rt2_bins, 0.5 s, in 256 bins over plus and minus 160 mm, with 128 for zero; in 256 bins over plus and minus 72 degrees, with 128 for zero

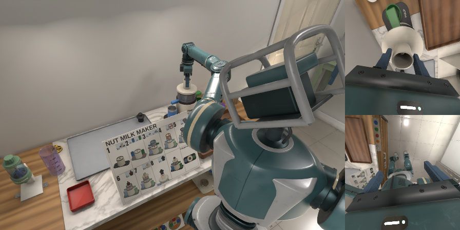R 333 -116 1419, 0 0 -100, 0 -100 0, 110. L 458 606 1117, 0 -1 -100, -76 -64 0, 56. Base. Camera -435 -61 1734, 59 52 -62, 66 -75 0

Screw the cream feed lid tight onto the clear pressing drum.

0 128 128 128 128 128 128 0 128 128 128 128 128 128 159 128 128 128
